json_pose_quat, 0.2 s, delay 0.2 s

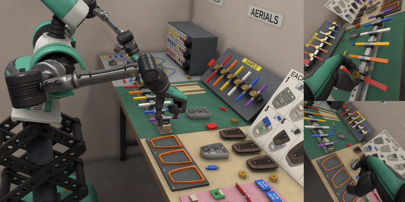R 397 -502 173, 0 0 -100, 91 42 0, 32, tips 15 14 125, 15 79 125, 7 44 74, -10 40 66, -21 39 59. L 462 53 73, 0 1 -100, -74 67 1, 16, tips 16 -33 124, 23 -65 125, 5 -63 124, -10 -41 57, -22 -42 52. Base. Camera 64 -1384 670, 27 86 -42, 96 -28 4
{"right": {"position": [0.397, -0.502, 0.173], "rotation": [0.001, 0.537, 0.843, 0.001], "gripper": 0.032, "thumb": [0.015, 0.014, 0.125], "index": [0.015, 0.079, 0.125], "middle": [0.007, 0.044, 0.074], "ring": [-0.010, 0.040, 0.066], "little": [-0.021, 0.039, 0.059]}, "left": {"position": [0.462, 0.053, 0.073], "rotation": [0.000, -0.403, 0.915, 0.006], "gripper": 0.016, "thumb": [0.016, -0.033, 0.124], "index": [0.023, -0.065, 0.125], "middle": [0.005, -0.063, 0.124], "ring": [-0.010, -0.041, 0.057], "little": [-0.022, -0.042, 0.052]}, "base": [0.000, 0.000, 0.000]}

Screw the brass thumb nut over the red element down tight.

{"right": {"thumb": [0.016, 0.015, 0.124], "index": [0.015, 0.079, 0.126]}, "left": {"position": [0.464, 0.052, 0.073], "rotation": [0.000, -0.090, 0.996, 0.004], "gripper": 0.002, "thumb": [0.018, -0.061, 0.111], "index": [0.021, -0.049, 0.119], "middle": [0.005, -0.051, 0.119], "ring": [-0.010, -0.042, 0.056], "little": [-0.022, -0.042, 0.051]}}
